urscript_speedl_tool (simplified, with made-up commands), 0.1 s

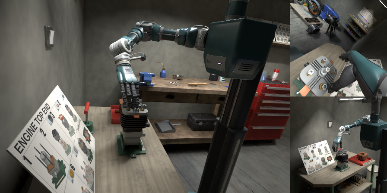R -37 228 639, 1 100 1, 47 0 -88, 96, tips 15 -12 123, 21 106 124, 4 106 125, -12 106 122, -28 101 104. Base. Camera 1265, 4 30 95, 99 -12 0

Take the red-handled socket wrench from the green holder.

speedl(in_tool([-0.046, -0.034, -0.018, 0.00, -0.01, -0.62]), a=5)
rq_move(48)
set_thumb([0.000, 0.043, 0.002])
set_index([0.001, -0.058, 0.001])
set_middle([0.000, -0.031, 0.000])
set_ring([0.002, -0.044, 0.001])
set_little([0.001, -0.027, 0.011])
set_base([0.000, 0.000, 0.00])
